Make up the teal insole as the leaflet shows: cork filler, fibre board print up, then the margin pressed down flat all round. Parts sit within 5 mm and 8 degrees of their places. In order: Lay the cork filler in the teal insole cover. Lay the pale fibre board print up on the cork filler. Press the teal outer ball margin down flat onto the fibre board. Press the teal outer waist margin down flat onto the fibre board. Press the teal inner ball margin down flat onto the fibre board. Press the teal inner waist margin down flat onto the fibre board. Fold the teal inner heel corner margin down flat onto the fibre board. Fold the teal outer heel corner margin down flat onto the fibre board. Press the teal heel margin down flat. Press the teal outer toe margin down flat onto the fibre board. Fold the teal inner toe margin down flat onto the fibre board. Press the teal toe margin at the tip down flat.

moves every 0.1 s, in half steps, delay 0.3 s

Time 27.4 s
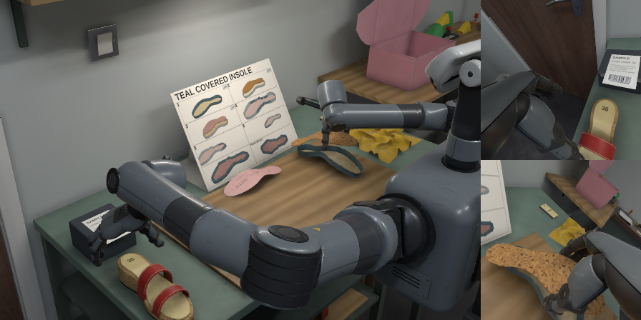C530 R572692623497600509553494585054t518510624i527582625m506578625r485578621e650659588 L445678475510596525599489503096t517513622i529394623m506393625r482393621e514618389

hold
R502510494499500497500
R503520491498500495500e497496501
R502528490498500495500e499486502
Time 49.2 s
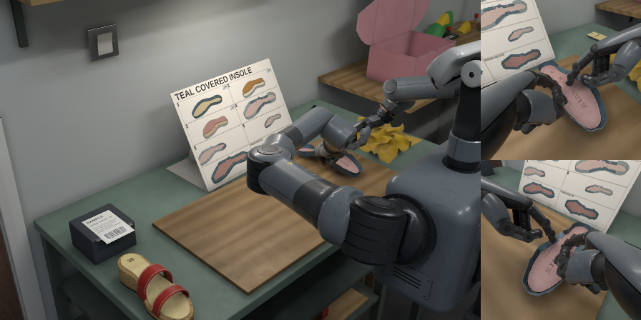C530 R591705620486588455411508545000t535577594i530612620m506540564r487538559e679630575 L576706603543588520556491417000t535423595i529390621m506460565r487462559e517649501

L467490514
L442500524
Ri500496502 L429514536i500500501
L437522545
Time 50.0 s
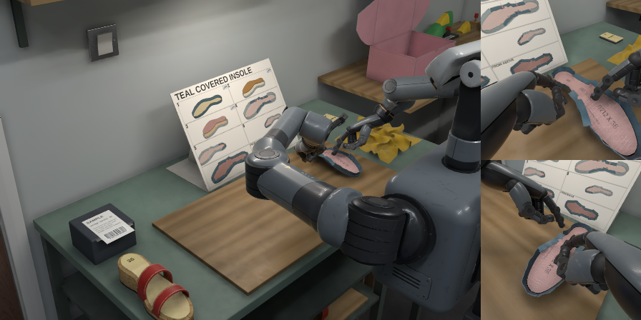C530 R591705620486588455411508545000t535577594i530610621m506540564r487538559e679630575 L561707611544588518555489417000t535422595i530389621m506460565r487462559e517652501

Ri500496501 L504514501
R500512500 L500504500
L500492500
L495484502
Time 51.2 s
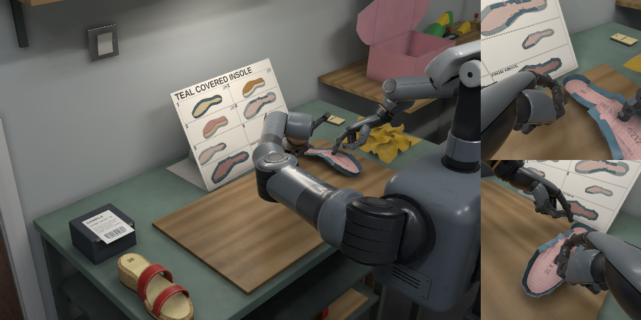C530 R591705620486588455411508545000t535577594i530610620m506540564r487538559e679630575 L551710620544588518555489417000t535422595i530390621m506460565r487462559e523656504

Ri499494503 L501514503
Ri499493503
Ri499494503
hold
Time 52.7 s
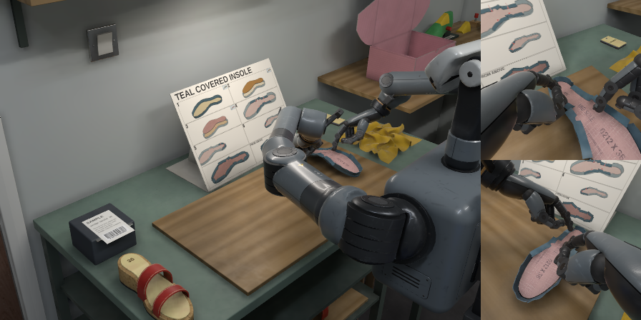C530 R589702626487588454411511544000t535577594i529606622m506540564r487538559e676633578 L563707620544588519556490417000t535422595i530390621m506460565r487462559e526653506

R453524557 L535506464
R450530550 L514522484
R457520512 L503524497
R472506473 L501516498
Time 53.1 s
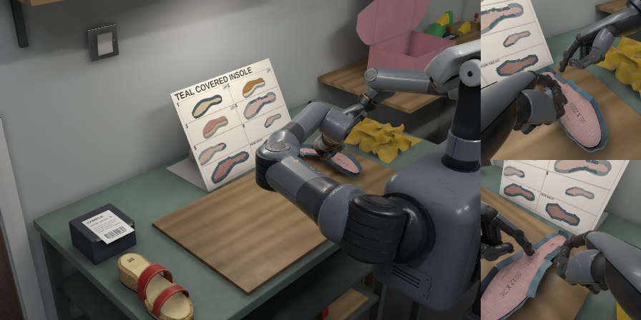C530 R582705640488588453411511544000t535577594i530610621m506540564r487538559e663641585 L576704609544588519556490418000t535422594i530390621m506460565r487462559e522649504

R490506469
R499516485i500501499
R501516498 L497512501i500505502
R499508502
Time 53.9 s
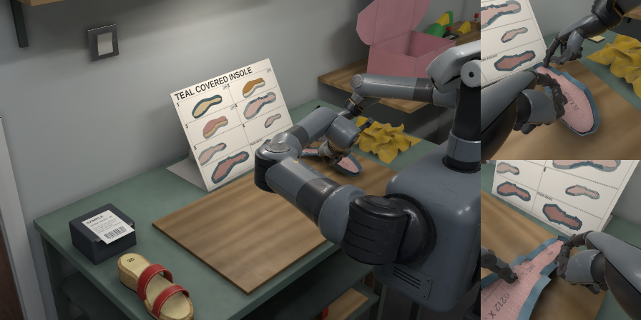C530 R573710641487588454411510544000t535577594i530611620m506540564r487538559e656646588 L579707607543588520555492417000t535422595i530386619m506460565r487462559e521650504

R440506523 Li499508503
R453532517e443520509
R493526495e498498499 Li499508503
R529504474e552482491 Li499509503
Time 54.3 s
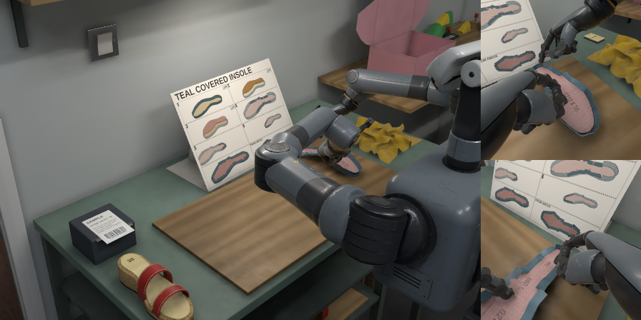C530 R567706643487588454411511545000t535577594i530610621m506540564r487538559e651646589 L579707607543588521556492417000t535422595i530387620m506460565r487462559e521650504

R532504476
R515514488
R500514500 Li499509503
R499510502
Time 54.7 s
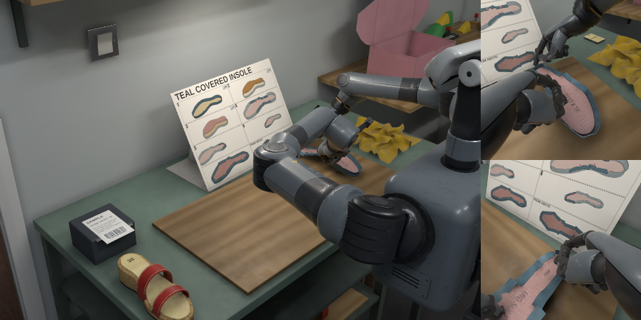C530 R566710641488588454411511545000t535577594i530610621m506540564r487538559e651646589 L578707607543588521555493417000t535422594i530389620m506460565r487462559e521650504

hold
Li499507502
Ri500500499
hold
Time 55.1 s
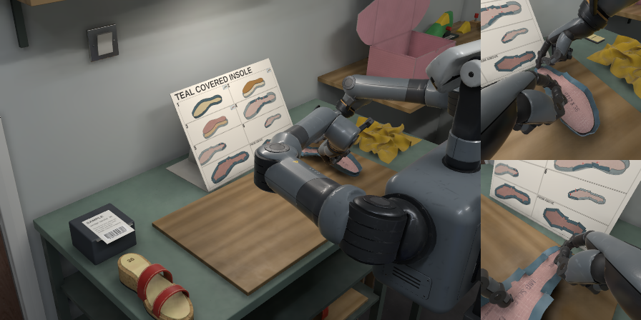C530 R566711641487588454411510545000t535577594i530610621m506540564r487538559e652647589 L579707607543588521555492417000t535422595i529390621m506460565r487462559e521650504

R499506502i500499500
R499496502i500498501
R506484500
R534468495 Li499506502
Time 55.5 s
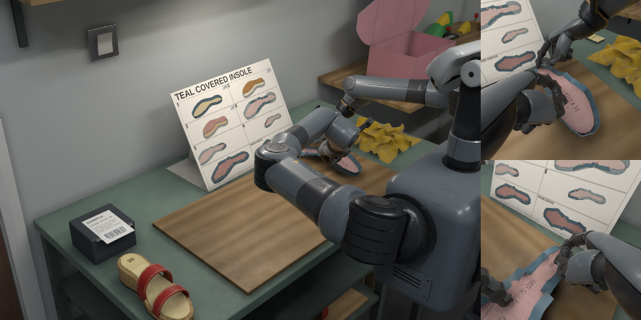C530 R566711641487588454411509544000t535577594i530611620m506540564r487538559e652647589 L579707607543588521555492417000t535422595i529391621m506460565r487462559e521650504

R564460489i500501500
R575468481i500501500 Li500505501
R574482472
R571492469 Li500505502
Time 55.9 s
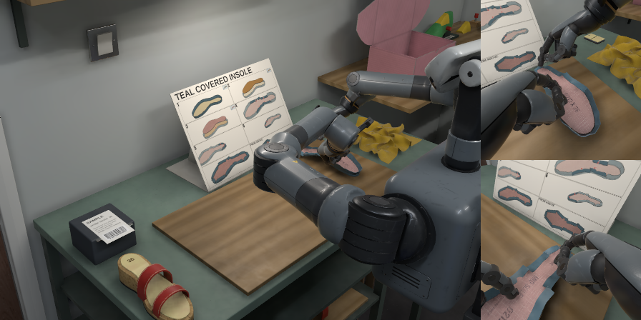C530 R571706640488588454411510544000t535577594i529609621m506540564r487538559e655644588 L578707607543588521555492417000t535422594i529391621m506460565r487462559e521649504

R570496466 Li499506502
R569498463 Li500505502
R567502463
R566506460
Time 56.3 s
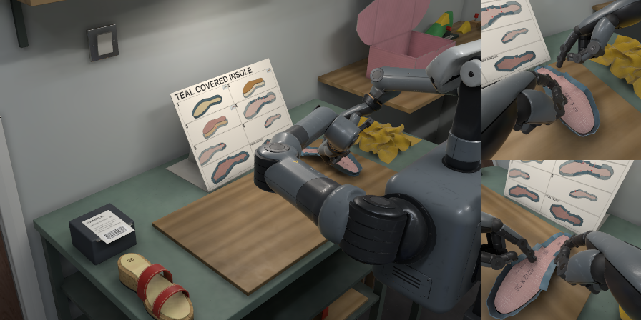C530 R587702633487588455411510545000t535577594i530610621m506540564r487538559e670637582 L579707607543588521555492417000t535422595i529391621m506460565r487462559e521650504

R565512458
R565526449 Li500504502
R558534447
R525522462
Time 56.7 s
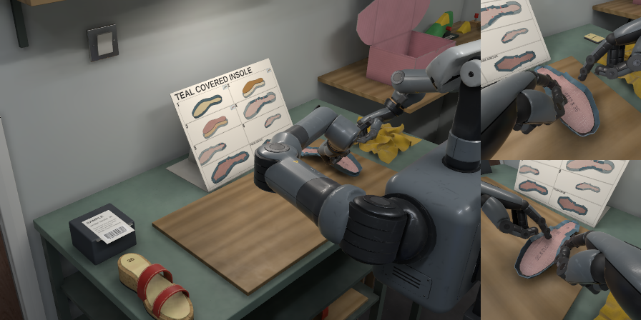C530 R604703623488588455411510545000t535577594i530610621m506540564r487538559e682627571 L579707607543588521555492417000t535422595i529391621m506460565r487462559e521650504

R489506483
R471500492
R471500492 Li500504501
R481512495
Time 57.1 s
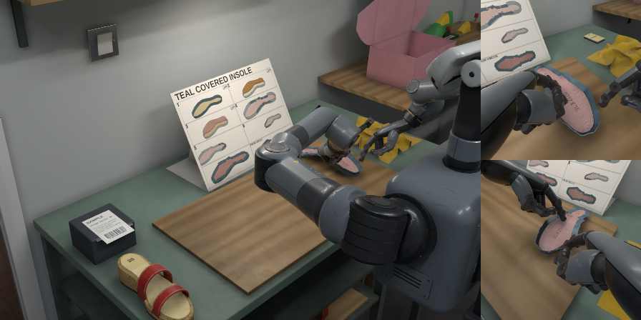C530 R611707615488588455411510545000t535577594i530610621m506540564r487538559e685622566 L579707607543588521556492417000t535422595i530390621m506460565r487462559e521650504

R489520502
R496516505
hold
hold
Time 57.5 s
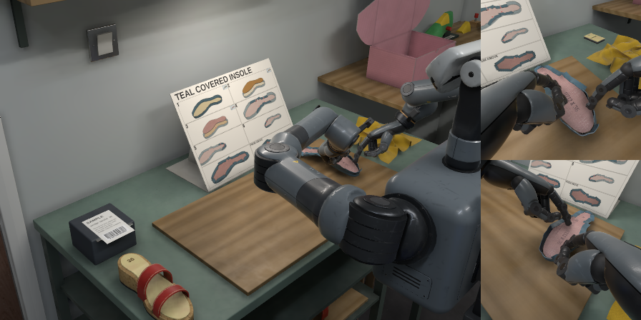C530 R605708613488588454411510544000t535577594i530611620m506540564r487538559e684623568 L579707607543588521555492417000t535422595i530390621m506460565r487462559e521650504

Ri500498501
hold
R501506504
L498510499
R501498503 L498496499
R498488506i500498500 L499484496
R470478517 L509482469
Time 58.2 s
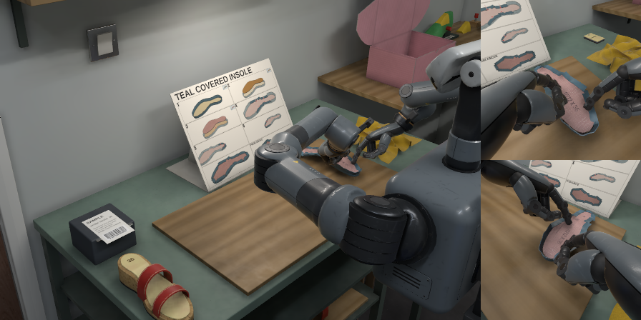C530 R605709614487588454411510544000t535577594i530611621m506540564r487538559e684624568 L579707607543588521555492417000t535422595i530390621m506460565r487462559e521650504

R443474528i500500499 L521490437i500498499
R428476533i500501500 L522504427i500497499
R433484531 L519514437i500497499
R458502521i500501500e477518523 L517524449
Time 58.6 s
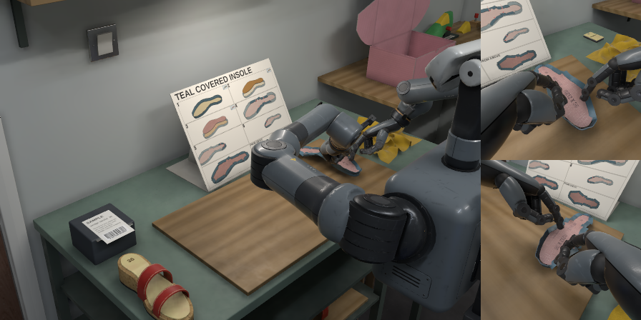C530 R601706616488588454411511544000t535577594i529608621m506540564r487538559e684624569 L580704603544588519555490417000t535422594i529394622m506460565r487462559e519648503

R489520507 L515528459i500499500
R503520499 L514518484
R508520495 L513502511
Ri500498501 L511498528
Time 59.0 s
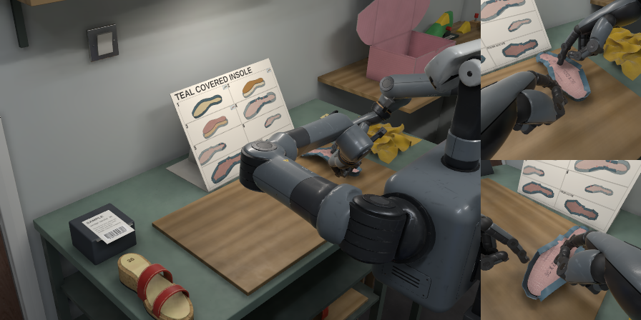C530 R590704622488588454411511544000t535577594i530610621m506540564r487538559e678631576 L584708590544588519556490418000t535422594i529391621m506460565r487462559e514646499

L511500529
Ri500496502 L503510520
Ri499495502 L498520512
Ri499494502 L495518507
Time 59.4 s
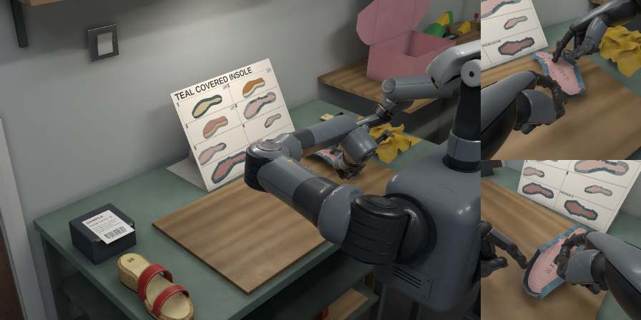C530 R590705621486588455411508544000t535577594i530613619m506540564r487538559e678631576 L587708592544588519556490417000t535422594i529390621m506460565r487462559e516647501

Ri499493503 L497510503
Ri499492503 L499502504i500499499
L501492503i500499499
Ri499492503 L528488489
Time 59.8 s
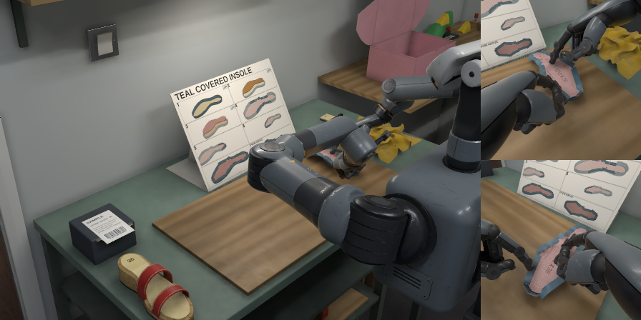C530 R590705621486588455411508545000t535577594i530614619m506540564r487538559e678631576 L587710593544588520555491417000t535422594i529391621m506460565r487462559e518648502

Ri499492503 L555492473e517502511
Ri499492503 L564510477e530510517
L552526491
Ri499491503 L521518508
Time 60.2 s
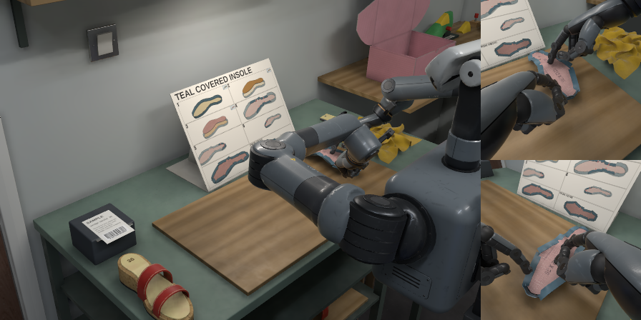C530 R590705622485588455411507545000t535577594i530612620m506540564r487538559e678631576 L591708592544588519555490417000t535422594i530390620m506460565r487462559e518647503

L492502516
Ri499490503 L478496520
L478498520
L484508513
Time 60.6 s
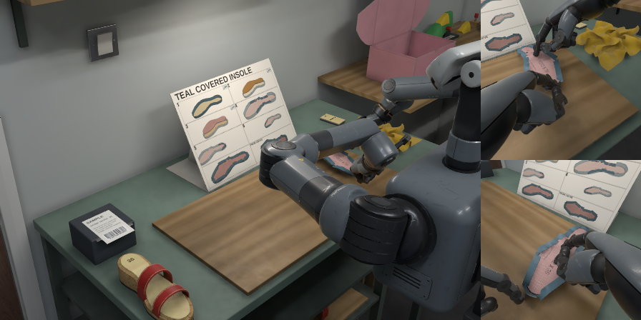C530 R590705622485588455411507544000t535577594i530612620m506540564r487538559e678631576 L599711591544588519556490417000t535422594i530390620m506460565r487462559e524649506

Ri499490503 L493516506
L499514504
hold
Ri499490503 Li500501501
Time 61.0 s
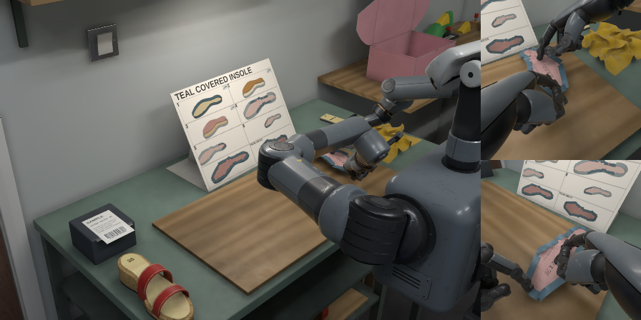C530 R590705622485588455411507545000t535577594i530611620m506540564r487538559e678631576 L596712593544588519555490417000t535422594i530390620m506460565r487462559e523649505

Li500501501
hold
hold
hold
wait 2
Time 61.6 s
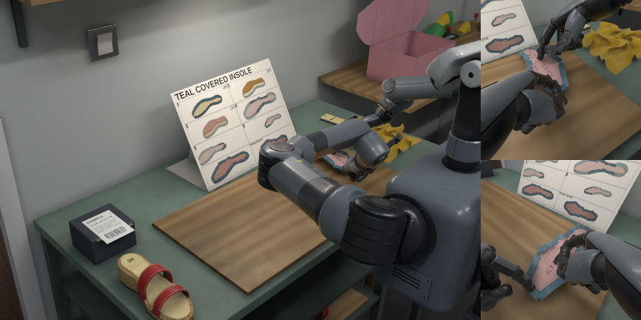C530 R590705621485588455411507545000t535577594i529608621m506540564r487538559e678631576 L596712593544588519556491417000t535422594i530390621m506460565r487462559e523650505

Ri499494502
Li500502500
hold
Ri500496502
Li500502501
Ri500497501 L500504500i500503501
hold
L499508502i500502501
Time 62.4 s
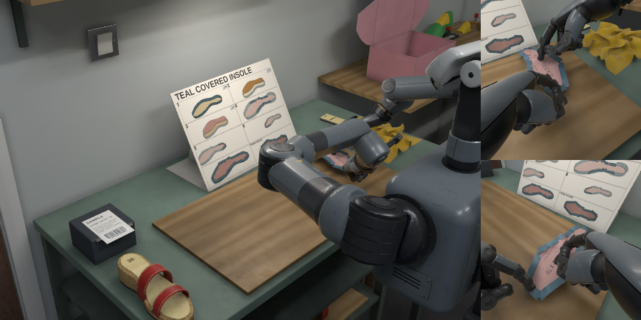C530 R590705621485588455411508544000t535577594i529607622m506540564r487538559e678631576 L596712594544588519556491417000t535422594i530390620m506460565r487462559e523650505

R503512499i500498501 Li500503502
R503502499 L502494501
R504488499i500499501 L502476501
R503466499 L502456501
R505442498i500502499 L498440493i500499499
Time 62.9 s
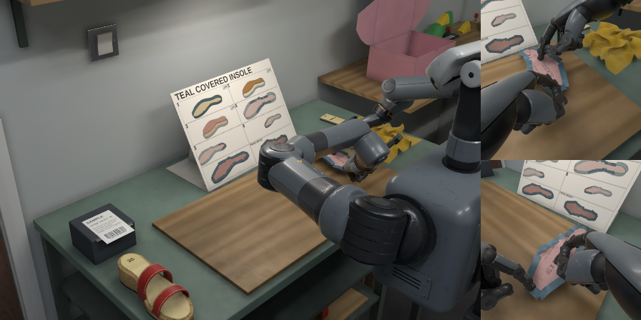C530 R590705621485588455411508545000t535577594i529608621m506540564r487538559e678631576 L596713593544588520556491417000t535422594i530389620m506460565r487462559e523650505

R523430502i500503498 L495430473i500498499
R543428511 L489428449
R563438519 L487438431
R575448521 L483452419
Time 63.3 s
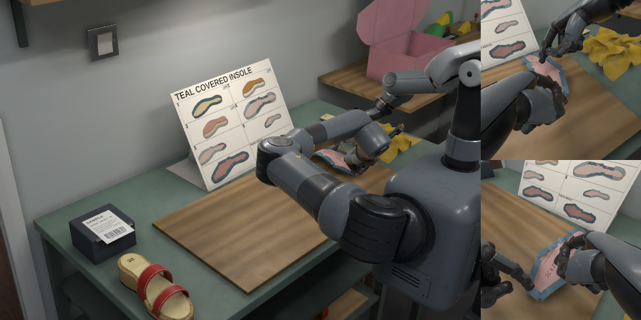C530 R592697621488588454411510544000t535577594i529608622m506540564r487538559e680627573 L596702593544588519556490418000t535422594i529392621m506460565r487462559e520644504

R580454521 L483456413
R578458520 L483458413e454480458
R564466517 L486466429
R546476513 L490478452
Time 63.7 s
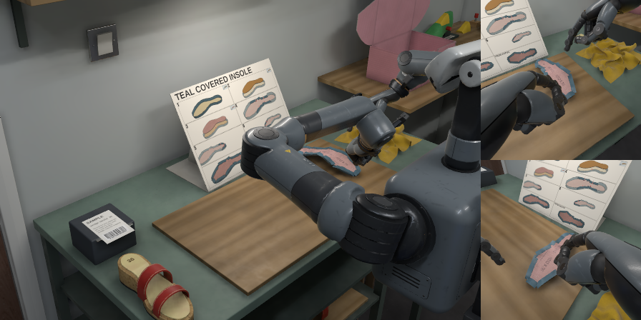C530 R603685625488588454411510544000t535577594i530610620m506540564r487538559e683623568 L593691580544588519556490418000t535422594i529390621m506460565r487462559e513638499

R524488509 L494488475
hold
hold
hold
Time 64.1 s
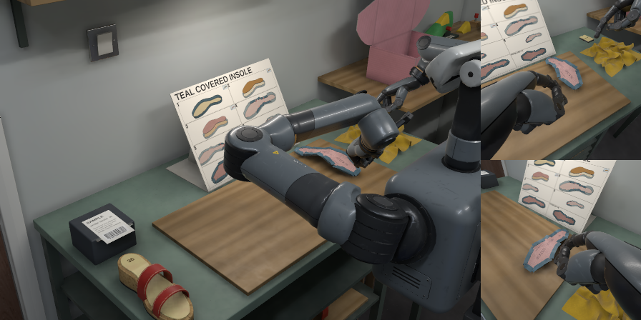C530 R617677628488588454411510544000t535577594i530610620m506540564r487538559e686619564 L590683565544588519556490417000t535422594i529390621m506460565r487462559e505634491

hold
hold
hold
hold
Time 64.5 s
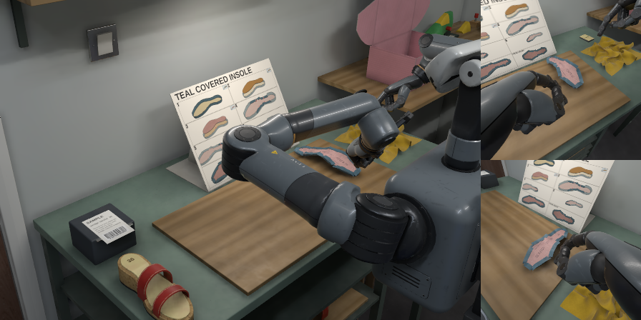C530 R618677629488588454411511544000t535577594i530610620m506540564r487538559e686619564 L590683564544588519556490417000t535422594i529390621m506460565r487462559e505633490

hold
hold
hold
hold
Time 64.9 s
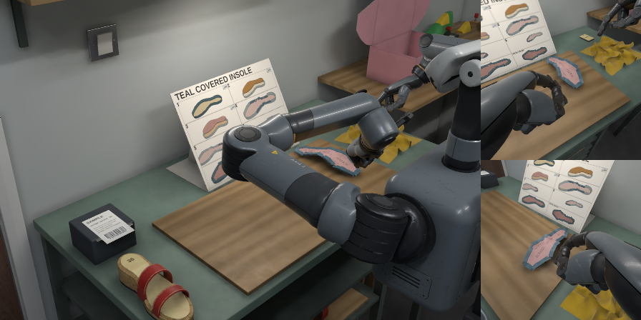C530 R618677629488588454411511544000t535577594i530610620m506540564r487538559e686619564 L590683564544588519555490417000t535422594i529390621m506460565r487462559e505633490

hold
hold
hold
hold
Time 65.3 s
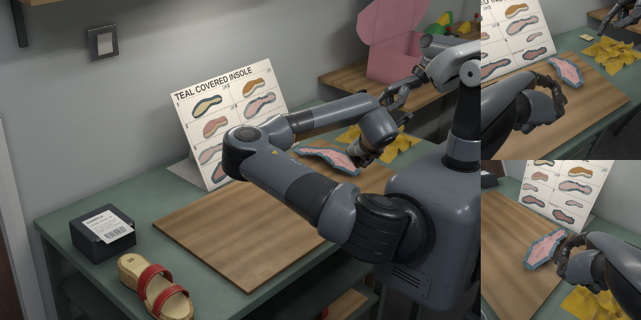C530 R618677629488588454411511544000t535577594i530610620m506540564r487538559e686619564 L590683564544588519555490417000t535422594i529390621m506460565r487462559e505633490

done
